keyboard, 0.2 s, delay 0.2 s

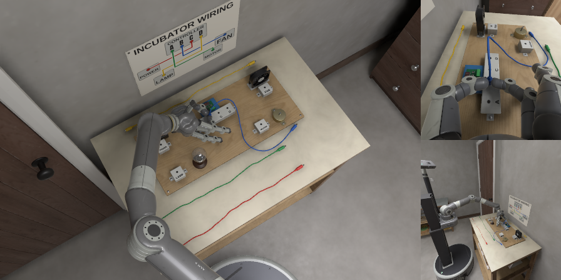R -9 1387 612, 70 59 40, 51 -1 -86, 4, tips 0 -17 159, 30 94 177, 0 10 161, -30 95 177. Base. Camera 1453, 0 94 35, 100 0 0

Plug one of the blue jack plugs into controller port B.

> f2 w1 x4
